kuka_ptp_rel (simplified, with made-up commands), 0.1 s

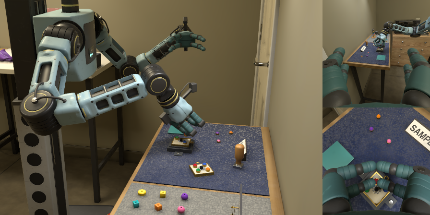R joints -9 57 16 116 -107 73 -109, 476 -352 43, 49 32 -81, 55 -84 0, 0, tips 19 -7 108, 19 7 108, -19 9 109, -19 -9 109. L joints 30 19 -2 98 -74 88 -145, 482 89 227, -1 -100 -7, -100 2 -4, 112, tips 19 66 131, 19 -66 131, -19 -66 131, -19 66 131. Torso joints 654. Camera 389 -1342 467, -1 94 -33, 100 1 0

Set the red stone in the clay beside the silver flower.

R: PTP_REL {A1 -0.18, A2 -0.17, A3 -0.28, A4 -0.21, A5 -0.23, A6 -0.42, A7 -0.24}
